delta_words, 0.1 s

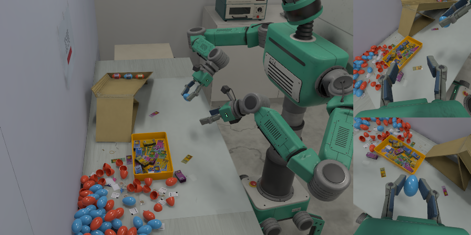R 62 779 1349, -63 68 -37, -51 0 86, 30. L 137 744 1132, -70 56 45, 54 0 84, 66. Base. Camera 995, 1 55 83, 100 -2 0

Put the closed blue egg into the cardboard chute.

R left 20 up 2 away 31 cw 2 tipright 1 close 30 L near 1
